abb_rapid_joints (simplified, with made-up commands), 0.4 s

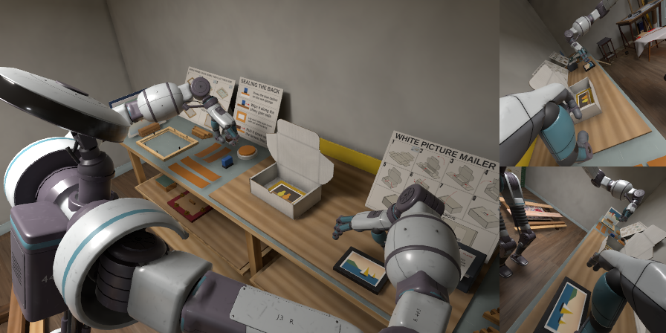R joints 87 66 -68 94 115 -76 -73, 647 -357 107, 0 0 -100, -8 100 0, 119, tips 21 -33 140, 30 149 141, 6 149 141. L joints 88 62 -61 91 114 -75 -59, 706 333 186, 1 -8 -100, -14 99 -8, 16, tips 24 -33 133, 26 -84 135, 8 -54 93. Torso joints 485. Base. Camera -41 -705 938, 52 64 -57, 73 -68 -9
T_ROB_R: MoveAbsJ [86.5,65.9,-68.2,94.2,114.7,-76.2,-73.0], v10, fine, tool0;
T_ROB_R: g_MoveTo 119.0;
T_ROB_R: Set_thumb [21.2,-33.4,140.4];
T_ROB_R: Set_index [30.0,148.9,140.8];
T_ROB_R: Set_middle [6.0,149.4,141.5];
T_ROB_L: MoveAbsJ [88.5,62.3,-61.0,90.6,114.5,-74.7,-59.4], v10, fine, tool0;
T_ROB_L: g_MoveTo 15.8;
T_ROB_L: Set_thumb [24.1,-32.7,133.2];
T_ROB_L: Set_index [25.6,-83.6,135.1];
T_ROB_L: Set_middle [8.4,-54.2,93.4];
Set_torso [485.2];
Set_base [0.0,0.0,0.0];

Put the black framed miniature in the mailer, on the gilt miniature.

T_ROB_R: MoveAbsJ [85.0,65.8,-68.2,93.6,114.4,-75.2,-74.3], v20, fine, tool0;
T_ROB_R: Set_thumb [21.3,-35.4,139.3];
T_ROB_R: Set_index [30.0,150.9,139.8];
T_ROB_R: Set_middle [6.0,151.4,140.5];
T_ROB_L: MoveAbsJ [88.5,62.3,-61.0,90.6,114.4,-74.7,-59.3], v10, fine, tool0;
T_ROB_L: g_MoveTo 15.7;
T_ROB_L: Set_thumb [24.1,-33.2,133.6];
T_ROB_L: Set_index [25.6,-83.1,135.2];
T_ROB_L: Set_middle [8.4,-54.2,93.7];
